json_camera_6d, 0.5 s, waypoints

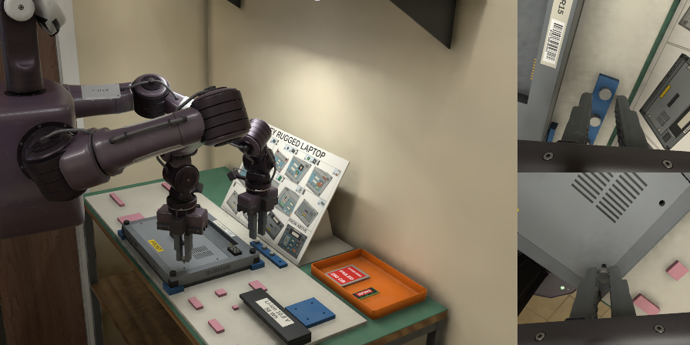R -179 198 1429, -1 93 37, 97 10 -21, 11. L -4 161 1612, -2 93 36, 69 -25 68, 23. Base. Camera 1564, 1 -93 -36
{"right": {"position": [-0.179, 0.198, 1.429], "rotation": [0.232, -0.353, 0.907, 0.973, 0.096, -0.211], "gripper": 0.011}, "left": {"position": [-0.004, 0.161, 1.612], "rotation": [-0.723, -0.264, 0.638, 0.690, -0.251, 0.679], "gripper": 0.023}, "base": [0.000, 0.000, 0.000]}

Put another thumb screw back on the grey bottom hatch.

{"right": {"position": [-0.179, 0.197, 1.430], "rotation": [-0.357, -0.343, 0.869, 0.934, -0.118, 0.337], "gripper": 0.000}, "left": {"position": [-0.005, 0.180, 1.622], "rotation": [-0.723, -0.264, 0.638, 0.690, -0.251, 0.679], "gripper": 0.023}, "base": [0.000, 0.000, 0.000]}
